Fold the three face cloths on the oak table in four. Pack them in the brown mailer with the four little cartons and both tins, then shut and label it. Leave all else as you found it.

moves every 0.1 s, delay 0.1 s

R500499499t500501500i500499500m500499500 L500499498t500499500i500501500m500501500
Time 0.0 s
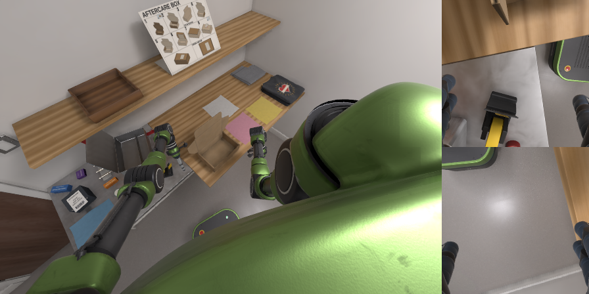C560 R562731357500600500452500588126t500425646i512574647m488574647e545653289 L434716350500600500549500413126t500575645i512426647m488426647e437623287 E471561

R498497498502501500500t500503501i500498501m500498501 L499499496501498500500t500497501i500502501m500502501
R496494497506503501500t500506503i500495502m500495502 L497498492503495500500t500493503i500505502m500505502
R493491496510506502500t500502501i500498501m500498501 L496498485506491501500t500498501i500502501m500502501
R491488495513508502500t500508503i500494502m500494502 L494497480508487501500t500492503i500507502m500507502
R489486493515510502500t500501498i500498499m500498499 L494496477509485501500t500500498i500501499m500501499
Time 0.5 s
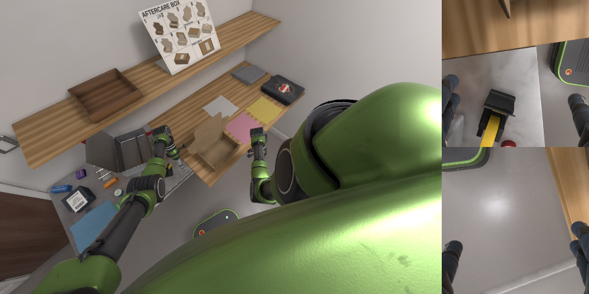C561 R561729356499600507456493589124t500429647i512570648m488570648e545654284 L433715347499600504554504416124t500571647i512429648m488429648e437630280 E471561

R488486492516510502500t500500498 L494495476509484501500t500500498i500502499m500502499
R488486492514512504500t500498497i500500498m500500498 L494494476509484501500t500501497i500500498m500500498
R488486493511514506500t500500499 L493494477509484502500t500498499i500502499m500502499
R488486492507516507500t500507502i500496501m500496501 L493494477509485502500t500496499i500503499m500503499
R487486491504517508500t500503500i500497500m500497500 L494494477509485501500t500495500i500504500m500504500
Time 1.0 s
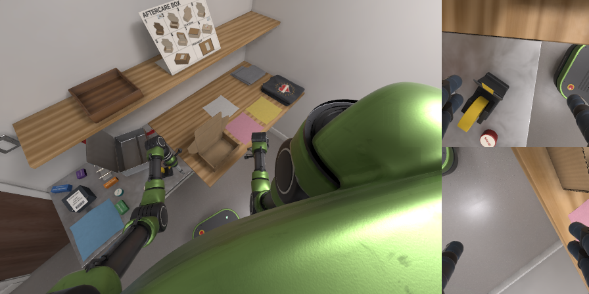C560 R555723355497596528473472592119t500431646i512567647m488567647e543655271 L430713338494598517573516433117t500568646i512433647m488433647e438645259 E471561

R487486490503517509500t500503500i500496500m500496500 L494493476509484501500t500495500i500504500m500504500
R487486489503517509500t500501499 L494492476509484501500t500495500i500505500m500505500
R486486488503517509500t500503499i500497499m500497499 L494492475509484502500t500495500i500505500m500505500
R485487488503517509500i500497499m500497499 L494491475509484502500t500495500i500505500m500505500
R484486488503517510500t500504500i500496500m500496500 L495491476508484501500t500495500i500505500m500505500
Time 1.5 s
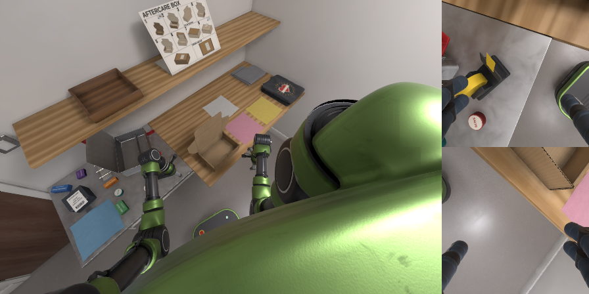C560 R549717351493594534502466594108t500437646i512562647m488562647e542654264 L427710329487595528586525455103t500560645i512440647m488440647e441652239 E471561

R484486487503517510500t500504500i500495500m500495500 L495491476507484499500t500495500i500505500m500505500
R483485487503517509500t500505500i500495500m500495500 L494491476504484497500t500495500i500505500m500505500
R482485487503517509500t500504500i500495500m500495500 L494490475502483496500t500495500i500505500m500505500
R480484487502517508500t500504500i500495500m500495500 L494488475500483495500t500495500i500505500m500505500
R479483487499517508500t500505500i500495500m500495500 L494488475500483494500t500499500i500501500m500501500
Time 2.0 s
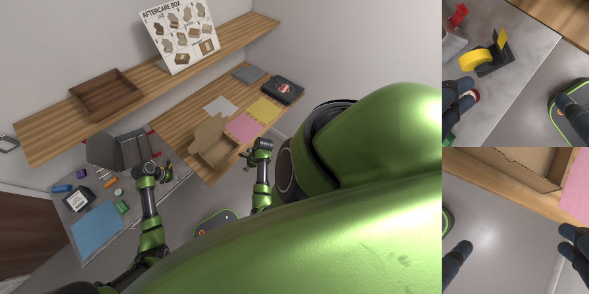C560 R542711346490591540531464588095t500443646i512555647m488555647e541653255 L425706319482593531595525479089t500553645i512447647m488447647e445655224 E471561

R477482488496517507500i500495500m500495500 L494486475500483494500t500492500i500506500m500506500
R474482488493517506500t500504500i500495500m500495500 L494486475500483494500t500496500i500504500m500504500
R472481489492517506500t500505500i500495500m500495500 L494485474499483494500t500495500i500505500m500505500
R470480489492516506500t500505500i500495500m500495500 L494484474499483494500t500496500i500505500m500505500
R468479489492516506500t500505500i500495500m500495500 L494483474499483494500t500495500i500505500m500505500
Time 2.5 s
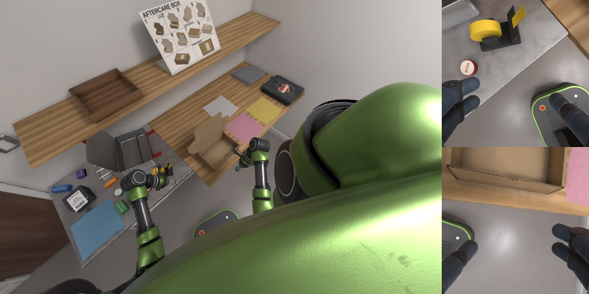C560 R529702341492593535558476578080t500450646i512548647m488548647e543652249 L422699307484595525599515507076t500546645i512453647m488453647e449655214 E471561

R465478489492517506500t500505500i500495500m500495500 L494482474500483494500t500495500i500505500m500505500
R463477489492517506500t500505500i500495500m500495500 L494481473500483494500t500495500i500505500m500505500
R461477489492517506500t500505500i500495500m500495500 L494481472500483494500t500495500i500505500m500505500
R460476489492517506500t500505500i500495500m500495500 L494480472499483494500t500495500i500505500m500505500
R459475489492517506500t500505500i500495500m500495500 L494480472499483494500t500495500i500505500m500505500
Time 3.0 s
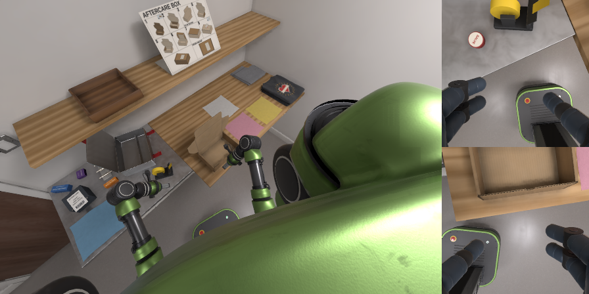C560 R515694337493596526576488564068t500456646i512541647m488541647e547652250 L419692296487597522595506530062t500539645i512460647m488460647e453654208 E471561

R462478490492515506500t500505500i500495500m500495500 L495482475499485495500i500505500m500505500
R468482492494512505500t500505500i500495500m500495500 L496485480500487496500t500497500i500503500m500503500
R479488495496508504500t500502500i500499500m500499500 L498490487500492497500t500490498i500507499m500507499
Rt500507499i500494499m500494499 L499495493t500497500i500502500m500502500
Rt500501500i500499500m500499500 Lt500502500
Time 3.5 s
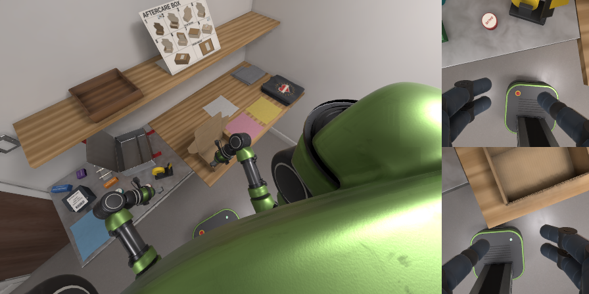C560 R500685333491598519587499549055t500463645i512535646m488535646e550653254 L417685287490598519588500548046t500530645i512467646m488467646e459653203 E471561

R500499499t500507499i500495500m500495500 Lt500505501
Rt500499500i500501500m500501500
hold
hold
Ri500501500m500501500 L501499499500499500500
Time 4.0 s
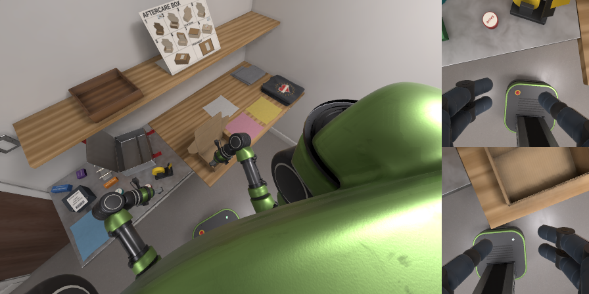C560 R500685333490598518587500548051t500465645i512534646m488534646e550653253 L417685287490598519588500548051t500535645i512467647m488467647e459653203 E471561

R501500499
L501499498
hold
R501499499
L500500499
hold
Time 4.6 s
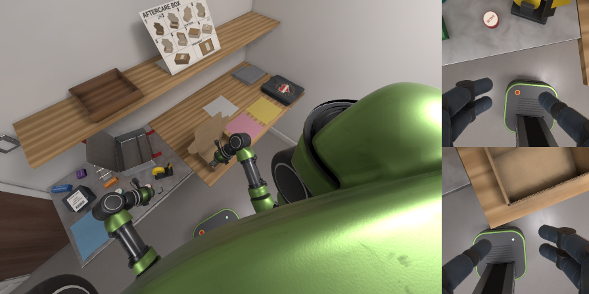C560 R500685333490598518587500548052t500465645i512534646m488534646e550653253 L417685287490598518587500549051t500535646i512467647m488467647e459653203 E471561

hold
B500498500
B501494501
B501489502
B501484503
B502480503
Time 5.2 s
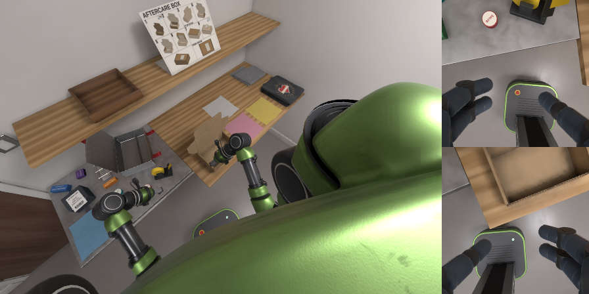C560 R501685334490598519587499548052t500465645i512534646m488534646e551653254 L418685287490598519587500549051t500535646i512467647m488467647e460653203 E471561

B503476503
B503473504
B503469505
B504465506
B504461506
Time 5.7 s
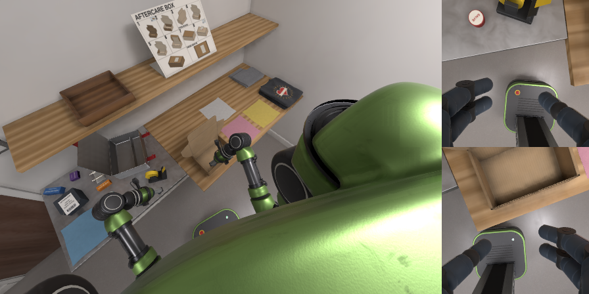C560 R501685333490598519587500548052t500465645i512534646m488534646e552653255 L417685287490598519587500549051t500535646i512467647m488467647e461653204 E471561

B504458506
B504454507
B505451508
B506448508
B506445508
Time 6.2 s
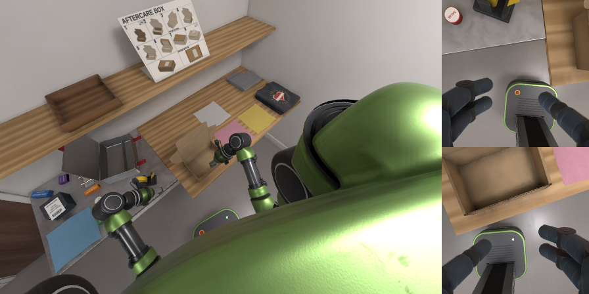C560 R501685333490598519587500548052t500465645i512534646m488534646e551653254 L417685287490598519587500549051t500535646i512467647m488467647e460653203 E471561

B506442509
B506440509
B506438510
B507436510
B507434510
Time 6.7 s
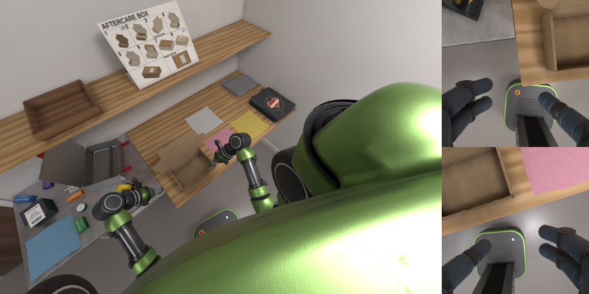C560 R501685333490598518587500548052t500465645i512534646m488534646e550653253 L417685287490598518587500549051t500535646i512467647m488467647e459653203 E471561

B507432510
B507431511
B508430511
B508430511
B508429511
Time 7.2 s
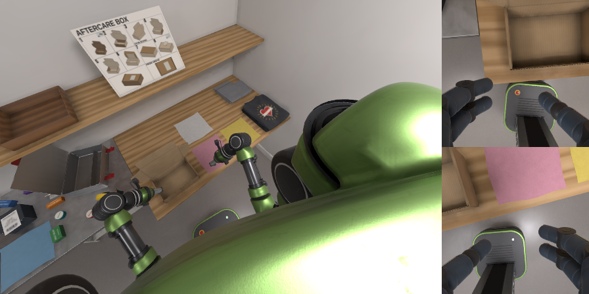C560 R500685333490598518587500548052t500465645i512534646m488534646e550653253 L417685287490598518587500549051t500535646i512467647m488467647e459653203 E471561

B508429511
B507429511
B507430511
B507430510
B508431510
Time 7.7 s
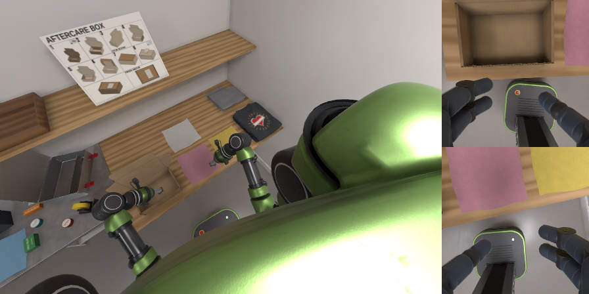C560 R500685333490598518587500548052t500465645i512534646m488534646e550653253 L417685287490598518587500549051t500535646i512467647m488467647e459653203 E471561

B507432511
B507433511
B507435510
B507437509
B506439509
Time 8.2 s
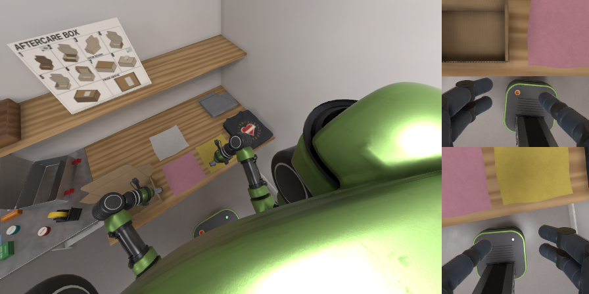C560 R500685333490598518587500548052t500465645i512534646m488534646e550653253 L417685287490598518587500549051t500535646i512467647m488467647e459653203 E471561

B506441509
B506443509
B506446509
B506450508
B505453507
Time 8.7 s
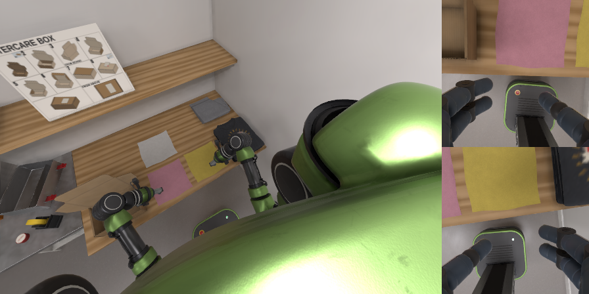C560 R500685333490598518587500548052t500465645i512534646m488534646e550653253 L417685287490598518587500549051t500535646i512467647m488467647e459653203 E471561

B504456507
B504459506
B504463505
B503467505
B503470505
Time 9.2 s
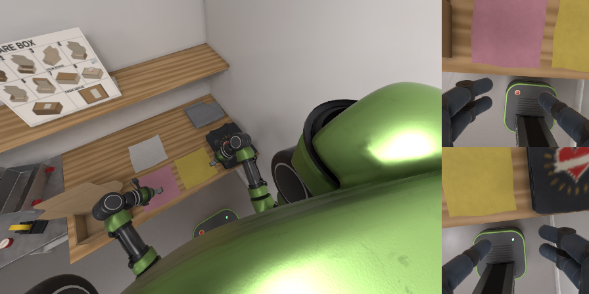C560 R500685333490598518587500548052t500465645i512534646m488534646e551653254 L417685287490598518587500549051t500535646i512467647m488467647e460653203 E471561

B503474504
B502479503
B501483503
B501487502
B501491501
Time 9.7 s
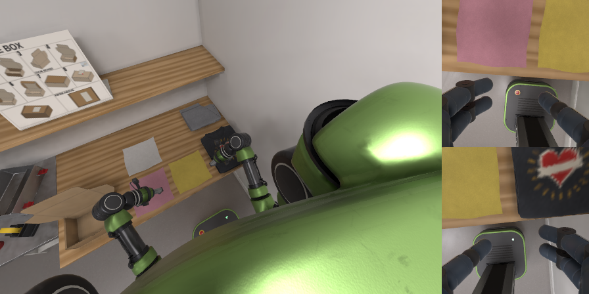C560 R500685333490598518587500548052t500465645i512534646m488534646e550653253 L417685287490598518587500549051t500535646i512467647m488467647e459653202 E471561

hold
hold
hold
hold
hold
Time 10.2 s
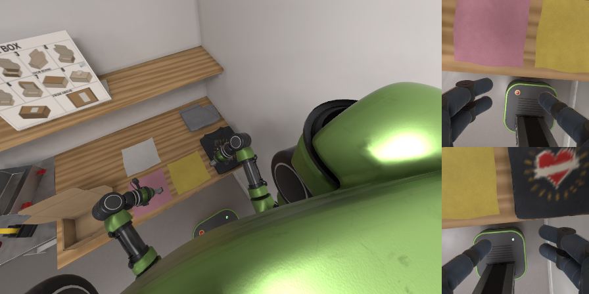C560 R500685333490598518587500548052t500465645i512534646m488534646e550653253 L417685287490598518587500549051t500535646i512467647m488467647e459653203 E471561

hold
hold
R501502500 L501501500
R500507499e500507500 L500507499e500507500
R500514499e500515500 L500515499e500515500
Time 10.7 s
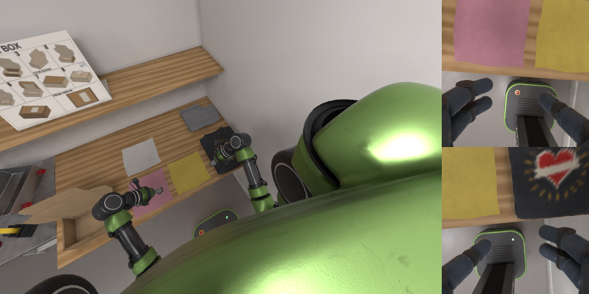C560 R500685333490598518587500548052t500465645i512534646m488534646e550653253 L417685287490598518587500549051t500535646i512467647m488467647e459653203 E471561

R500522499e500522500 L500523499e500522500
R500528499e500524499 L500528499e501524499
R501530499e501525498 L501530499e501525499
R501528499e500526499 L501528499e501526499
R501527499e500526500 L501527499e500526500
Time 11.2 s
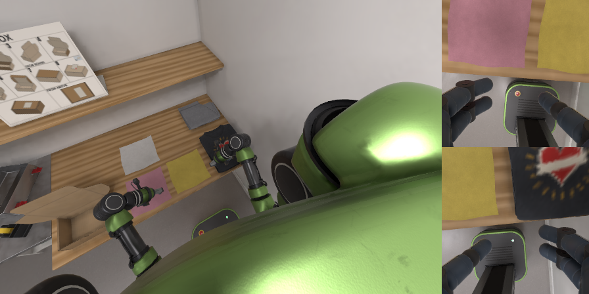C560 R501687333490598518587500548052t500465645i512534646m488534646e550654253 L417687287490598518587500549051t500535646i512467647m488467647e460654202 E471561

R500526499e500526500 L500525499e500526500
R500525499e500526500 L500525499e500526500
R500525499e500526500 L500525499e500526500
R500525500e500526500 L500525500e500526500
R501524500e500526500 L501524500e500526500
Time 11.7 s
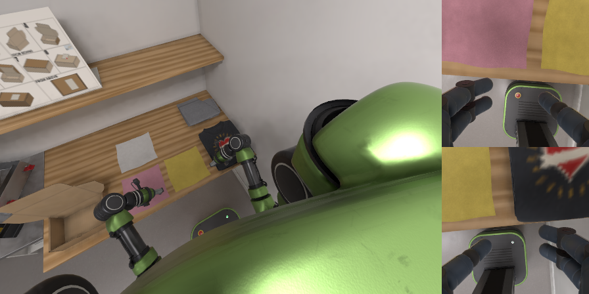C560 R500687333490598518587500548052t500465645i512534646m488534646e550653253 L417687287490598518587500549051t500535646i512467647m488467647e460652202 E471561

R501524500e500526500 L501524500e500526500
R501522499e500526501 L501522499e500526501
R500517499e499525502 L500517499e499525502
R500510499e500517502 L500510499e499517501
hold
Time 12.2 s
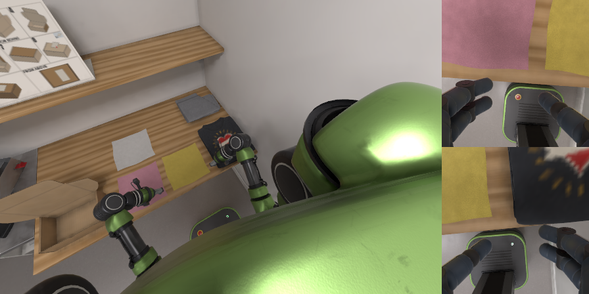C560 R501686333490598518587500548052t500465645i512534646m488534646e550653253 L417686287490598518587500549051t500535646i512467647m488467647e459653202 E471561

hold
hold
E501500
E516500
E545499
E576498
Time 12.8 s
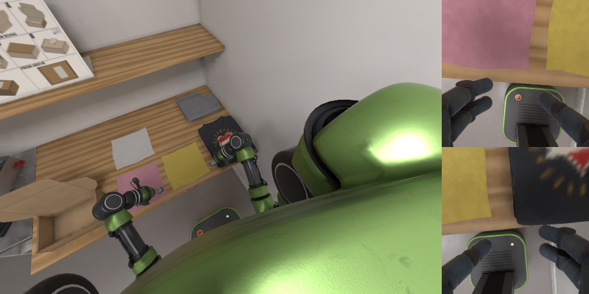C560 R502685333490598519588500547052t500465645i512534646m488534646e550653253 L418685288490598519588500547051t500535646i512467647m488467647e459653203 E472561

E595498
E593498
E571499
hold
hold
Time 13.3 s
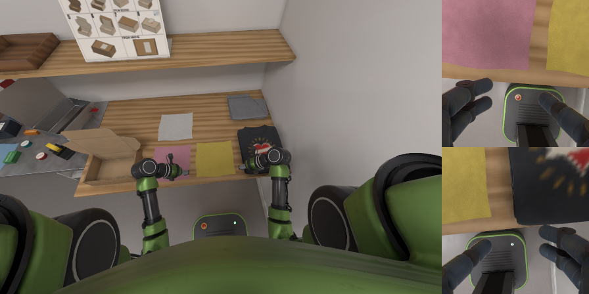C560 R543685324499598521600500506052t500465645i512534646m488534646e554653230 L448685318499598521600500506051t500535646i512467647m488467647e450653224 E497560

hold
hold
hold
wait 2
R497500511499500500500t500502500i500499500m500499500 L505500510499500500500
R494500524498500500500t500506500i500496500m500496500 L511500521498500500500t500499500
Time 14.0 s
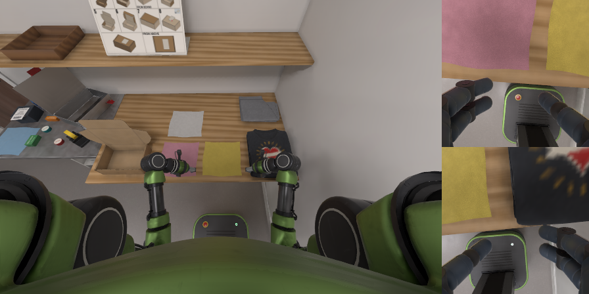C560 R548685322500598521600500500052t500465645i512534646m488534646e553653228 L454685322500598521600500500051t500535646i512467647m488467647e449653228 E500560

R490502539497500500500t500502500i500499500m500499500 L518502535497500500500t500496500i500503500m500503500
R488504548496500500500t500506499i500495500m500495500 L522505544496500500500t500498500i500502500m500502500
R486506552496500500500t500499500i500499500m500499500 L523508548496500500500t500496500i500503500m500503500
R485507552496499500500t500499500i500500501m500500501 L523509548496500500500t500499500
R485508549496499500500t500499500i500499500m500499500 L522511546496500500500t500496500i500503500m500503500
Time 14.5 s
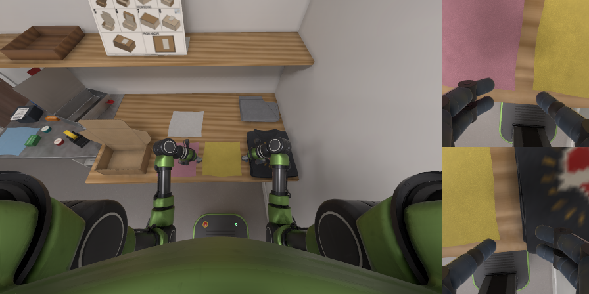C560 R544687339501599515600499500044t500469645i512531646m488531646e556655244 L462688337500599515600500500046t500532646i512469647m488469647e446655243 E500560

R486510547496500501500t500499500i500500501m500500501 L522512545496500499500t500499500i500501500m500501500
R486512545496500501500t500504499i500497499m500497499 L521514544496499499500i500501500m500501500
R487513544496500500500t500502501i500497500m500497500 L521515544497499499500t500499500
R486514542496500500500t500504500i500496499m500496499 L519517543497500500500i500501500m500501500
R486516541497500500500t500501501i500498500m500498500 L518518543497500500500
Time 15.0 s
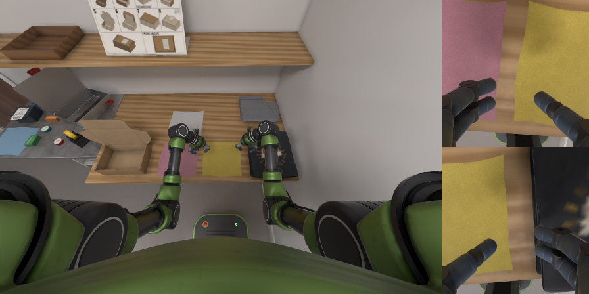C560 R538693359500600508600500500041t500470645i512529646m488529646e556652268 L471694357500600509600500501042t500530646i512470647m488470647e447653265 E500560

R486519539497500500500t500503500i500497500m500497500 L517520542496500500500t500496499i500503499m500503499
R486523537497500500500t500507498i500494499m500494499 L517521541496500500500t500498500i500503500m500503500
R486528535497500500500t500502500i500499500m500499500 L516525539497500500500t500497500
R487533533497500500500t500506499i500496499m500496499 L514528537497500500500t500493498i500505499m500505499
R489531526t500498501i500501501m500501501 L512527530t500498500i500501500m500501500
